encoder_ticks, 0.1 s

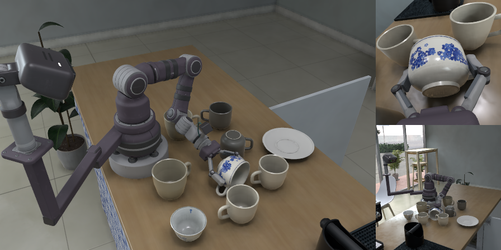R joints -62 89 -11 129 67 -22 -59, 280 -9 39, 86 -38 -34, -39 -92 2, 82. Camera 395 -651 654, -29 76 -58, 94 35 -1
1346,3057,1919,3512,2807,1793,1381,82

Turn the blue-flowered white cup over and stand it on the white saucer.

1427,2916,1907,3572,2693,1692,1219,79
